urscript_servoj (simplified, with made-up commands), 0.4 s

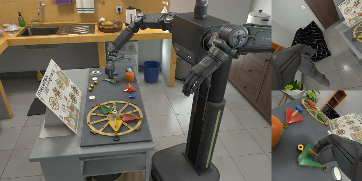R joints 61 78 -105 74 157 -43 -107, 408 -457 44, 4 6 -100, 54 84 7, 10, tips 13 28 105, 20 49 106, 5 52 105, -8 34 55, -18 33 50. L joints 56 119 -39 124 105 -61 16, 358 430 426, 0 0 -100, -100 0 0, 81, tips 13 10 103, 18 -89 104, 3 -90 105, -11 -90 102, -24 -88 86. Torso joints 853. Base. Camera 810 972 830, -33 -79 -52, -92 38 0
right: servoj([1.0608, 1.3581, -1.8283, 1.2907, 2.7354, -0.7428, -1.8759])
right: rq_move(223)
right: set_thumb([0.013, 0.028, 0.105])
right: set_index([0.020, 0.049, 0.106])
right: set_middle([0.005, 0.052, 0.105])
right: set_ring([-0.008, 0.034, 0.055])
right: set_little([-0.018, 0.033, 0.050])
left: servoj([0.9688, 2.0720, -0.6754, 2.1670, 1.8290, -1.0698, 0.2824])
left: rq_move(0)
left: set_thumb([0.013, 0.010, 0.103])
left: set_index([0.018, -0.089, 0.104])
left: set_middle([0.003, -0.090, 0.105])
left: set_ring([-0.011, -0.090, 0.102])
left: set_little([-0.024, -0.088, 0.086])
set_torso([0.853])
set_base([0.000, 0.000, 0.0000])

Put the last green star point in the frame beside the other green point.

right: servoj([1.0555, 1.3554, -1.8278, 1.2888, 2.7393, -0.7387, -1.8812])
right: rq_move(241)
right: set_thumb([0.012, 0.030, 0.104])
right: set_index([0.019, 0.048, 0.106])
right: set_middle([0.005, 0.046, 0.105])
right: set_ring([-0.009, 0.034, 0.055])
right: set_little([-0.018, 0.033, 0.049])
left: servoj([0.9679, 2.0712, -0.6745, 2.1667, 1.8285, -1.0702, 0.2830])
